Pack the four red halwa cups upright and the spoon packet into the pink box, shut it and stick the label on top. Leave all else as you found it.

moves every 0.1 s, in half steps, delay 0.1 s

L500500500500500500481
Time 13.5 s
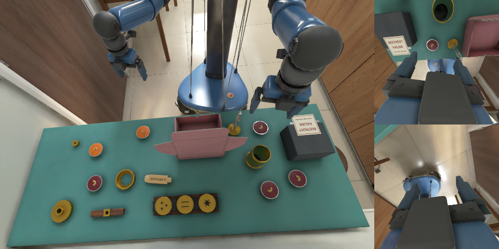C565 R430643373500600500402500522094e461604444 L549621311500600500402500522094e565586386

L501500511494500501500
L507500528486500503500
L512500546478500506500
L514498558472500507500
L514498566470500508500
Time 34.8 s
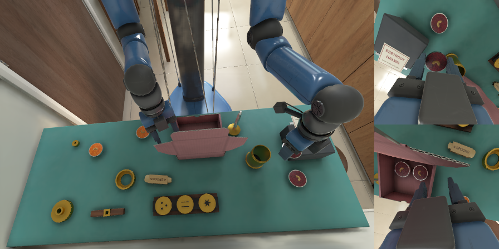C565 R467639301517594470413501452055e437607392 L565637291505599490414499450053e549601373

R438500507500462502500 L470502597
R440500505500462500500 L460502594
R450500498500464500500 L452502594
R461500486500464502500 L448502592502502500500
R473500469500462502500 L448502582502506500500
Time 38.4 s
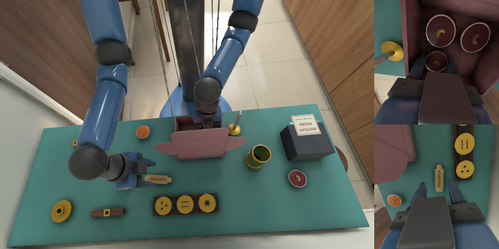C565 R457645272534594503509500400055e436592350 L504663316501599489400500495061e538606394

L500498502
hold
hold
hold
L500474500
L500444500
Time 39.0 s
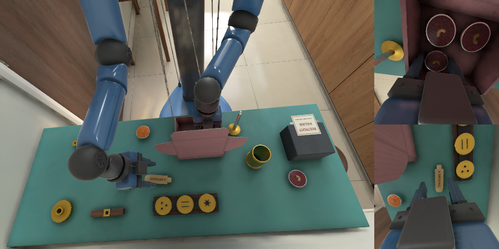C565 R457645272534594504509500400055e436592350 L504662316501599490400500495061e538606394

L500420500
L502412506500500500514
L511426525
L522450547
L539476562
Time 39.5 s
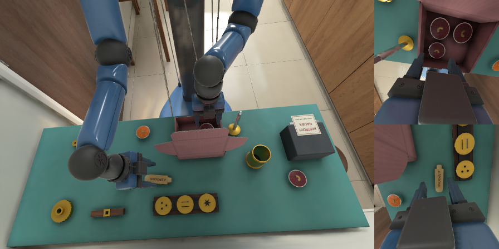C565 R457645272534594504509500400055e436592350 L505642319500599489400500495067e539607396

L555494566
L576500549
L591500524
L598502510
L600502504
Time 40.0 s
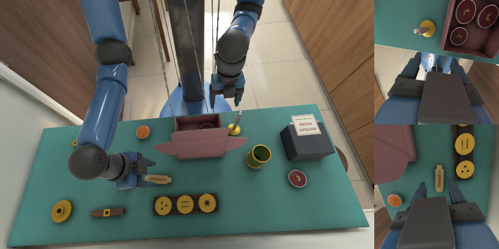C565 R457645272534594503509500400055e436592350 L525640332500599489400499495075e545607412

L598500494
L593500484
L584500464
L573500443
L561500425
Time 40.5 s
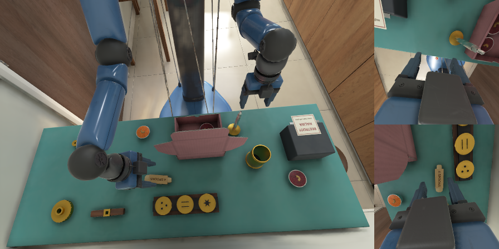C565 R457645272534594503509500400055e436592350 L550640327500599489400499495075e543607406

L556500412
L552500408
L552500408
L552498408
L548498410
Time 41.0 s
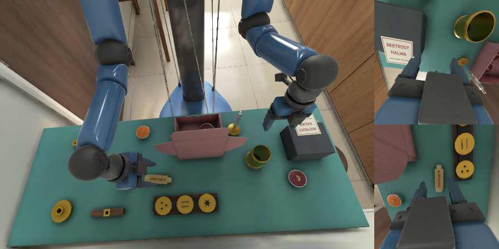C565 R457645272534594503509500400055e436592350 L565640303500599490400500495075e549604381

L540498408
L530502403
L524512407
L520522415
L515522435498498500500
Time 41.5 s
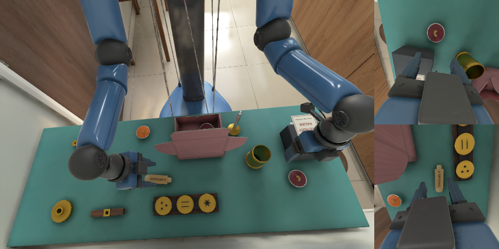C565 R457645272534594503509500400055e436592350 L574642277500599490400500495075e555594358

L510516454
L505508476
hold
L500500500
L500500500
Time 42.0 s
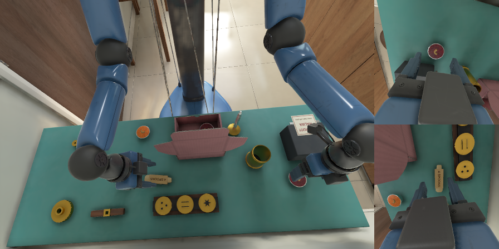C565 R457645272534594504509500400055e436592350 L576645269500599489400500494075e556590352

hold
hold
L500524500500500500497
L500550500500500500496
L500564502
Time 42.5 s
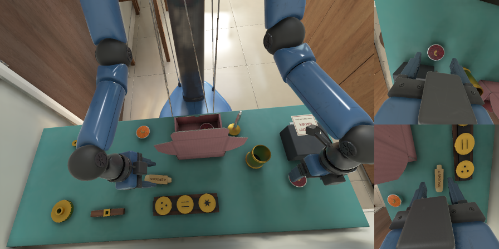C565 R457645272534594503509500400055e436592350 L576652268500599489400500494071e556590352

L500564500
L500552500500500500497
L500534500
L500516500
hold
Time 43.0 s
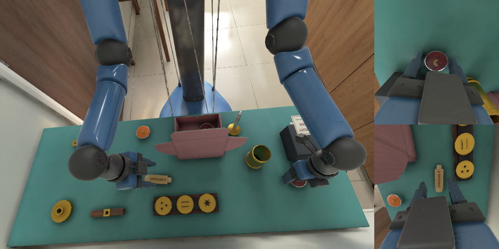C565 R457645272534594504509500400055e436592350 L576663268500599490400500494068e557588350

hold
L500500502500500500497
L500500500500500500496
L500500500500500500497
hold
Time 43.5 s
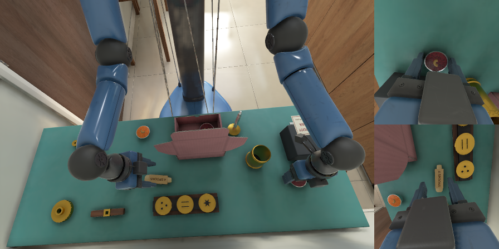C565 R457645272534594504509500400055e436592350 L576663268500599490400500494062e557588351

L500498500500500500497
L500498500
L500498500500500500497
L500500502
L500500502500500500497
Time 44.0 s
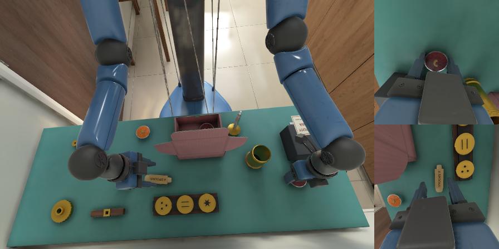C565 R457645272534594504509500400055e436592350 L576663268500599490400500494056e557588351

hold
L500500500500500500497
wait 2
L500470500
L500440500
L496418504
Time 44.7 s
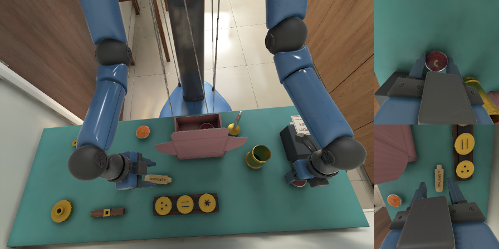C565 R457645272534594504509500400055e436592350 L576658268500599489400500494053e557589352

L487410513
L469418533
L454436554
L453462576
L460482592
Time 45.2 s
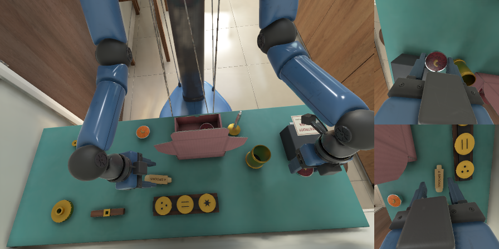C565 R457645272534594504509500400055e436592350 L568637280500599489400500494053e552597363

L466496601
L467500605
L465502607
L463502604
L463502603
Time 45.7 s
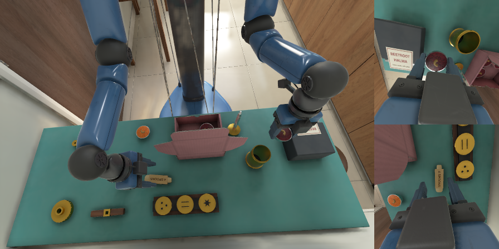C565 R457645272534594504509500400055e436592350 L559637305500599489400500494053e546606389

L460502600
L448502592
L435500577
L419500559
L404502540
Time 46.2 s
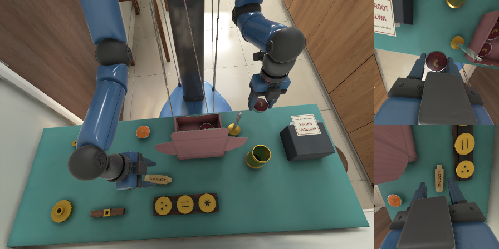C565 R457645272534594503509500400055e436592350 L545637330501599489400500494053e543607412

L397502518
L394504499
L395506479
L399510466
L402512454
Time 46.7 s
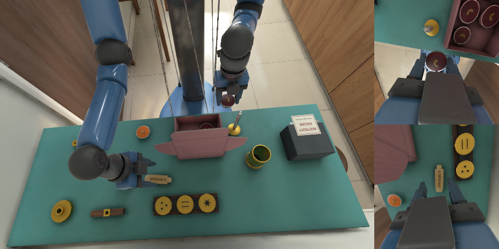C565 R457645272534594503509500400055e436592350 L514638329501599490400500494053e543607405

L402514448
L404514448
L412514452500502500500
L432510461
L451506474
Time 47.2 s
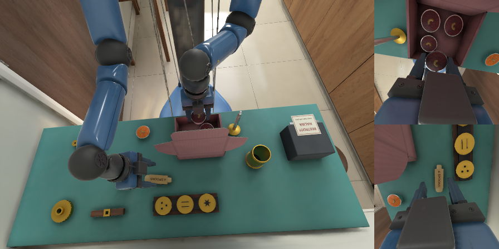C565 R457645272534594504509500400055e436592350 L491642317502599490400501495053e532605387

L473502485
hold
hold
hold
hold
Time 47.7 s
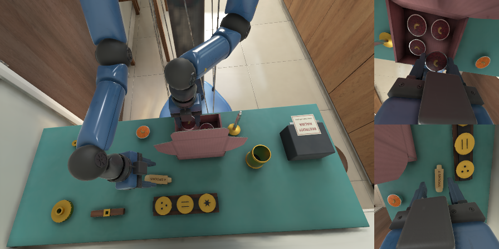C565 R457645272534594503509500400055e436592350 L487642315501599490400500495053e530604385

R502514498498506500497 L498522500
R504530496498514500500 L500544500
R504542496500520500500 L500556502
R504548496500522500500 L500562500
R504550498500516500497 L500556500
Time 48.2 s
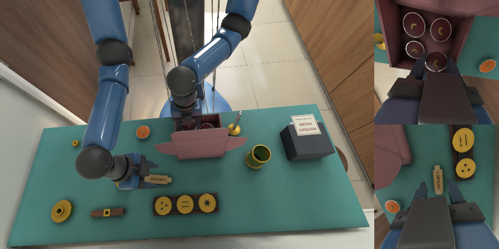C565 R458654271534594499496500400052e436593351 L487654315501599490400501495053e531605386

R502546498 L500542500
R500536500500502500497 L500530500
R500526500 L500522500
R500514500 L500512502
hold
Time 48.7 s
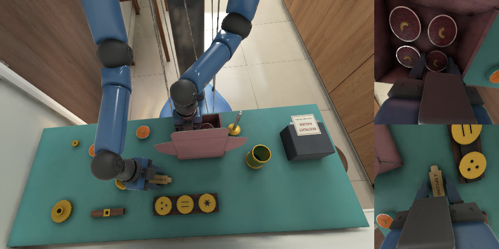C565 R458663271534594498492500400046e437593350 L487662315501599490400500495053e531605387

hold
R500500502500500500497 L500500500500500500508
R500500502500500500496
R500498500500500500497
hold
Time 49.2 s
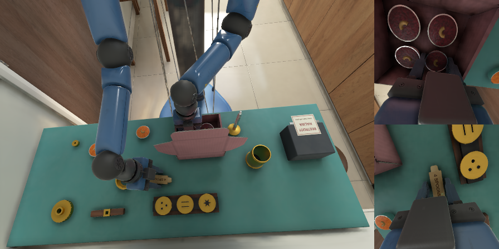C565 R459663271534594498493500400040e437593351 L487663315501599490400500495061e531605387

R500500500500500500497
R500500500
R500498500500500500497
hold
R500500500500500500497
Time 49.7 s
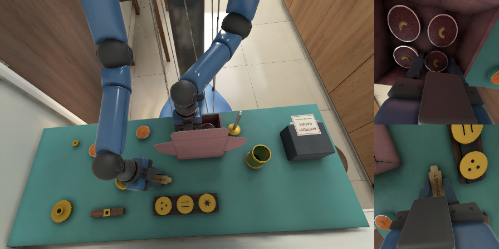C565 R459663271534594498492500400034e437593351 L487663315501599490400500495061e531605387

hold
R500500500500500500497
hold
hold
hold
L500472500
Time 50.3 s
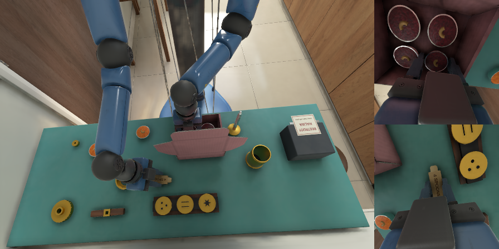C565 R458663271534594498492500400029e437593350 L487662315501599490400500495061e531605387

L500442500
L500418500
R500494502 L502408500498502502497
R500472502 L510420496496510504496
R498446500 L518442495494518506500
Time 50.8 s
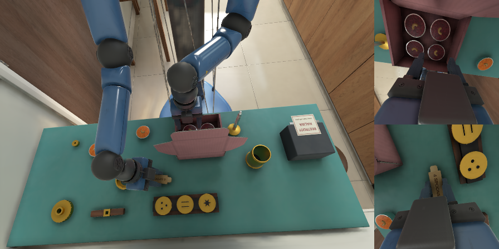C565 R458661271534594498493500400029e437593351 L488642314499599488400499499061e531605386

R496424500 L524460495490524510500
R488414505 L528472493485528511497
R461434518500498500500 L530478491485530511500
R438464535500496500500 L530480493486530509497
R441484561500496500500 L528478493485530511500
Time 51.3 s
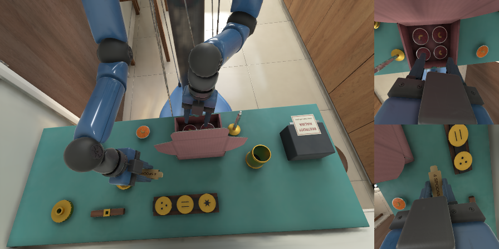C565 R450643275534594497494500400029e434596356 L496634313484596478404490526051e537606392

R458496584500496500500 L526478493485530511497
R474500597502496500500 L530478493485530511500
R486500599502496500500 L530478493485530511497
R504500586500496500500 L530478495485530511500
R527502567500496500500 L530476495485530511497
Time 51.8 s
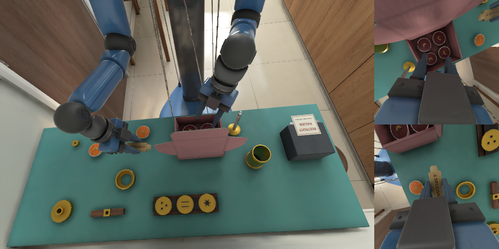C565 R445642301534594498497499400029e433604378 L505627311464589472419485557042e542607398

R556502544502496500500 L530478493487530511500
R579502525502496500500 L528478493487530511497
R596500512500496500500 L528478493485532511500
R604500507500496500500 L530478495485532511500
R606500507500496498500 L530478497485530511500
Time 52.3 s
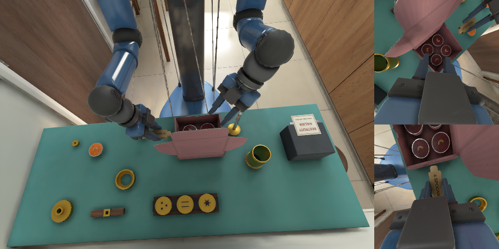C565 R469643307533594500501500400029e437606384 L513621309446580474442486580039e543607397

R606498507500496498500 L530476497485530511500
R602498504500496498500 L532474495486530509500
R596500502500496498500 L534474489488526509500
R574500503 L541466476492518508500
R552498502500498500500 L550460458496512504500
